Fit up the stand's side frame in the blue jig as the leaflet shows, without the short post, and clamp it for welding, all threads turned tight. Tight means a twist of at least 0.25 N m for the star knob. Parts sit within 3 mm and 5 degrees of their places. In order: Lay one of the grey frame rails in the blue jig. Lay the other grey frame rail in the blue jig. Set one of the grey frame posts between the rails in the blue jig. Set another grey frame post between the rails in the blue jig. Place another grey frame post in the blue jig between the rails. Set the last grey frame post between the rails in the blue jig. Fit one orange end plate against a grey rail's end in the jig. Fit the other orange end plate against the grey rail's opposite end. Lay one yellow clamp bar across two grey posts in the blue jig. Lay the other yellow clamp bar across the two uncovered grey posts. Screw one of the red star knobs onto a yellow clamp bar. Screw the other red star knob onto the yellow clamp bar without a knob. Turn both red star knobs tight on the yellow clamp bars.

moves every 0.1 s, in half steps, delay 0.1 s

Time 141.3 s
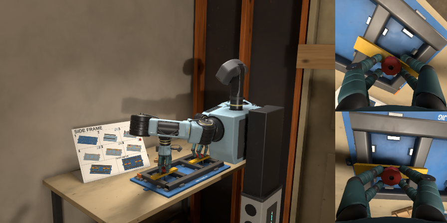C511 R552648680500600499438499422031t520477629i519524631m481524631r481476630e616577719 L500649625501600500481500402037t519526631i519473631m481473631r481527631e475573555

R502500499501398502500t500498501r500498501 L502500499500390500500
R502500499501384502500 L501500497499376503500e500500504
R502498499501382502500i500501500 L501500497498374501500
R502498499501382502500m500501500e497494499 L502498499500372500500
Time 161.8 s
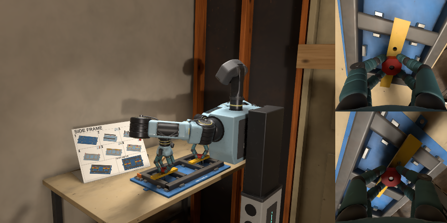C511 R552650680500600498598500482019t519483630i519517630m481518631r481482630e616578719 L499650625500600499583499445019t520518629i519483630m481483630r481520630e475575555

L501498497500564500500
L501496497500546500500
hold
L501496497500510500500
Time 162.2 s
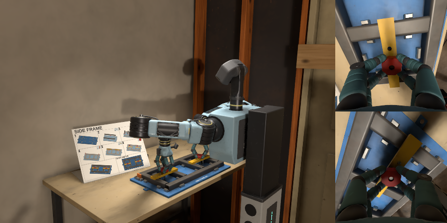C511 R552650680500600498598500482019t519483630i519517630m481518631r481482630e616578719 L499650625500600499561500421019t520518629i519483630m481484630r481520630e475575555

hold
Lt498480492i500532482m500532482
Rt499517493i501474487m501472486r501526487 Lt499485495i500525488m500525488r500474488
Rt500506498i500491497m500490497r500510497 Lt499495498i500509497m500509497r500491497
R502496499t500499500i500501500m500501500r500499500 Lt500501500i500499500m500499500r500501500
Rt500497500i500503500m500503500r500497500 L504494498t500503500i500497500m500497500r500503500
R502494499t500496500i500505500m500504500r500495500 L504492498t500504500i500496500m500496500r500504500
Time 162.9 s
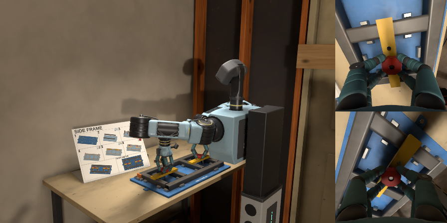C511 R552650680500600498598500481021t520481630i519519631m481520631r481481631e616578719 L499650625500600499560500420022t521519630i519481630m481483630r481521630e475575555

R502482499t499494500i500507500m500506500r500493500 L502482499
R503470501t499494501i500507500m500506500r500493500 L501470497
R513456511t499496501i500506500m500503500e517474498 L491456487r500500499
R524444523i500502500r500498500e541474500 L478442473t499500500i500499500m500498500r500499500
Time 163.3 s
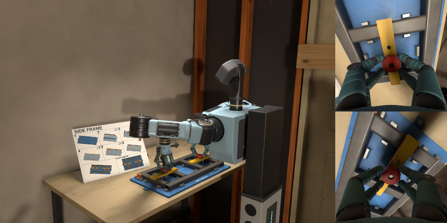C511 R552648680500600499598500480032t519476630i519524631m481525631r481476631e617577719 L499648625500600499559500419029t521523630i519477630m481479630r481524630e475574555

R540430540502500499500 L462430459t499502500i500498500m500496500r500501500
R551422552t500494500i500505500m500506500r500495500 L452422446t498507501i500493500m500491500r500506501
R557420558502500499500 L448418442500500500500t499509501i500491501m500490501r500508501
R557422558r500495500 L448422442t499508501
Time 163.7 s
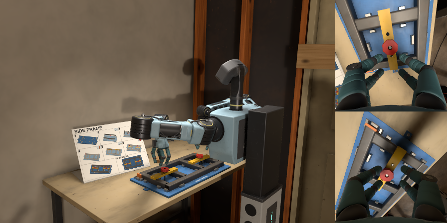C511 R556637685500600499598500479038t518473631i519527631m481527631r481472631e627573719 L494637620500600500559500419032t520524630i519476630m481476630r481525630e478573544

R548432551502500499500 L455434447r500505500
R539446542t500499500 L463448457
R528462530 L474462469
R520474519 L481474478i500499500
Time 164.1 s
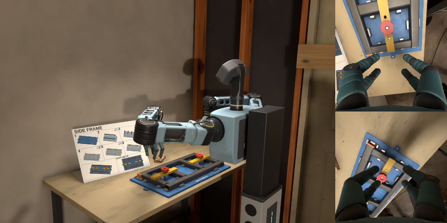C511 R566624695499600500598501479048t518468631i519532631m481532631r481468631e640572717 L486624610500600501559500419048t519532631i519468631m481468631r481532631e482574533

R512486509
R506494503
L501498497
hold
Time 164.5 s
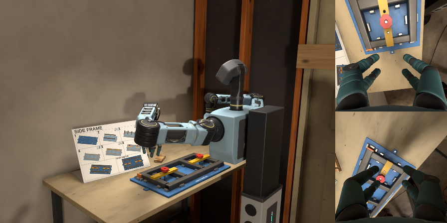C511 R569620698500600500598500479049t518467631i519532631m481533631r481467631e643572716 L482620607500600500559500419049t519533631i519468631m481468631r481533631e483574531

hold
hold
hold
hold
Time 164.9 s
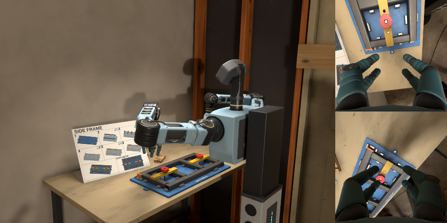C511 R569620699500600500598500479049t518467631i519532631m481533631r481467631e643572716 L482620607500600500559500419049t519533631i519467631m481468631r481533631e483574531

hold
hold
hold
hold
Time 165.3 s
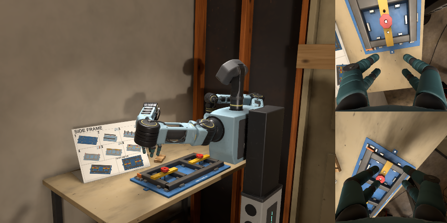C511 R569620699500600500598500479049t518467631i519532631m481533631r481467631e643572716 L482620607500600500559500419049t519533631i519467631m481468631r481533631e483574531

done
